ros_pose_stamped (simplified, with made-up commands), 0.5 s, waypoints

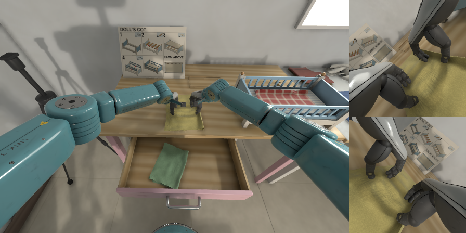R 677 -106 795, 0 5 -100, 95 30 1, 39, tips 15 19 124, 21 73 125, 4 74 125. L 671 4 796, 0 -6 -100, -98 21 -2, 36, tips 15 -21 125, 21 -72 125, 4 -72 125. Base. Head 0 49. Camera 164 0 1313, 66 0 -75, 0 -100 0
right_pose: {position: {x: 0.6770, y: -0.1063, z: 0.7952}, orientation: {x: -0.590, y: -0.807, z: -0.020, w: 0.018}}
right_gripper: {position: 0.0390}
right_thumb: {thumb_x: 0.0154, thumb_y: 0.0194, thumb_z: 0.1241}
right_index: {index_x: 0.0208, index_y: 0.0730, index_z: 0.1250}
right_middle: {middle_x: 0.0044, middle_y: 0.0738, middle_z: 0.1248}
left_pose: {position: {x: 0.6709, y: 0.0039, z: 0.7959}, orientation: {x: 0.629, y: -0.777, z: 0.023, w: 0.016}}
left_gripper: {position: 0.0363}
left_thumb: {thumb_x: 0.0150, thumb_y: -0.0211, thumb_z: 0.1246}
left_index: {index_x: 0.0207, index_y: -0.0724, index_z: 0.1253}
left_middle: {middle_x: 0.0038, middle_y: -0.0724, middle_z: 0.1252}
base: {forward: 0.0000, left: 0.0000, turn_left: 0.000}
head: {pan: -0.001, tilt: 0.849}

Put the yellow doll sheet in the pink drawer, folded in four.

right_pose: {position: {x: 0.6772, y: -0.1071, z: 0.7925}, orientation: {x: -0.590, y: -0.807, z: -0.020, w: 0.017}}
right_gripper: {position: 0.0265}
right_thumb: {thumb_x: 0.0155, thumb_y: 0.0251, thumb_z: 0.1242}
right_index: {index_x: 0.0208, index_y: 0.0652, index_z: 0.1250}
right_middle: {middle_x: 0.0045, middle_y: 0.0664, middle_z: 0.1248}
left_pose: {position: {x: 0.6713, y: 0.0041, z: 0.7940}, orientation: {x: 0.629, y: -0.777, z: 0.023, w: 0.015}}
left_gripper: {position: 0.0192}
left_thumb: {thumb_x: 0.0149, thumb_y: -0.0293, thumb_z: 0.1247}
left_index: {index_x: 0.0207, index_y: -0.0627, index_z: 0.1253}
left_middle: {middle_x: 0.0038, middle_y: -0.0628, middle_z: 0.1252}
base: {forward: 0.0003, left: 0.0006, turn_left: 0.000}
